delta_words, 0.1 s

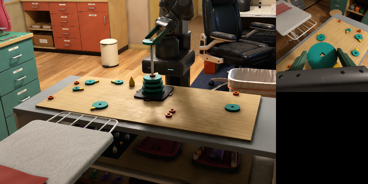R 46 369 1527, -74 61 -29, -37 0 93, 81. Base. Camera 662, -2 38 92, 100 5 0

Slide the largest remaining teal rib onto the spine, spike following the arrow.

R right 1 down 3 close 10 B500500500
